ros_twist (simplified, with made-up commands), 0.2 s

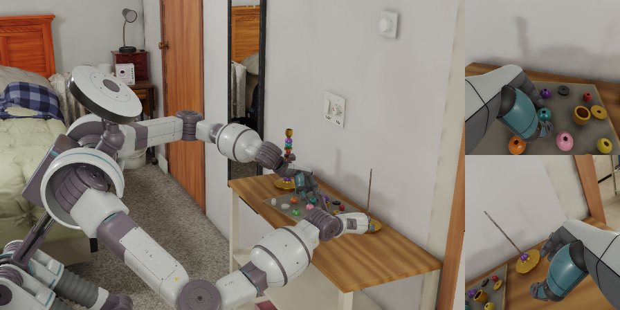R 941 -106 900, 14 85 -50, 99 -16 -1, 59, tips 22 19 153, 30 98 155, 6 98 154. L 890 212 850, 36 -34 -87, -68 -73 1, 19, tips 22 -31 153, 23 -87 155, 9 -54 93. Base. Camera 370 -1829 1787, 10 93 -34, 99 -10 0

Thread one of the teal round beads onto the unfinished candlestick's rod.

right_twist: {linear: {x: 0.000, y: 0.000, z: 0.000}, angular: {x: 0.00, y: 0.00, z: 0.00}}
right_gripper: {position: 0.059}
right_thumb: {thumb_x: 0.000, thumb_y: 0.000, thumb_z: 0.000}
right_index: {index_x: 0.000, index_y: 0.000, index_z: 0.000}
right_middle: {middle_x: 0.000, middle_y: 0.000, middle_z: 0.000}
left_twist: {linear: {x: -0.001, y: 0.000, z: -0.017}, angular: {x: 0.00, y: 0.00, z: 0.00}}
left_gripper: {position: 0.013}
left_thumb: {thumb_x: 0.000, thumb_y: -0.017, thumb_z: -0.001}
left_index: {index_x: 0.000, index_y: 0.025, index_z: -0.001}
left_middle: {middle_x: 0.000, middle_y: 0.000, middle_z: 0.000}
cmd_vel: {linear: {x: 0.000, y: 0.000}, angular: {z: 0.00}}
